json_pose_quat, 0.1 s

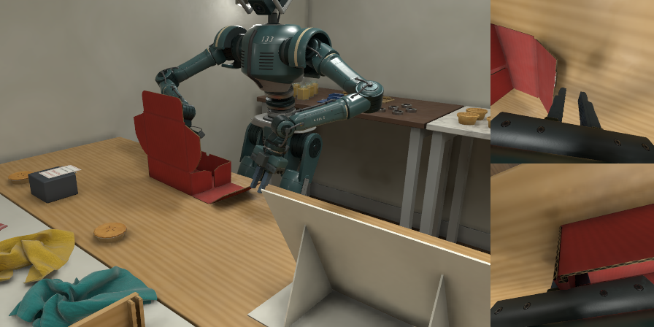R 440 -123 21, 29 0 -96, 0 100 0, 10. L 446 332 59, 29 -23 -93, 3 97 -23, 23. Base. Camera 1384 1257 586, -65 -68 -32, -72 69 -1
{"right": {"position": [0.440, -0.123, 0.021], "rotation": [0.149, 0.000, 0.989, 0.001], "gripper": 0.010}, "left": {"position": [0.446, 0.332, 0.059], "rotation": [0.149, -0.004, 0.982, -0.116], "gripper": 0.023}, "base": [0.000, 0.000, 0.000]}

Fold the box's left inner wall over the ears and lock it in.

{"right": {"position": [0.442, -0.125, 0.016], "rotation": [0.157, 0.000, 0.988, 0.003], "gripper": 0.008}, "left": {"position": [0.446, 0.325, 0.029], "rotation": [0.151, -0.016, 0.981, -0.117]}}
